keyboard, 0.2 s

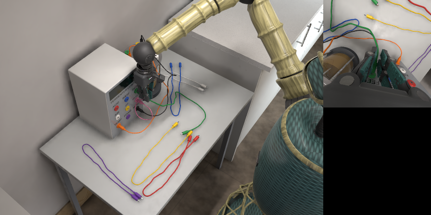R -47 1088 989, 2 100 -1, -62 0 -79, 12. Base. Camera 1283, 1 76 65, 100 -2 0

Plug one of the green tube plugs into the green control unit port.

> a3 r1 w2 i1 j1 x12
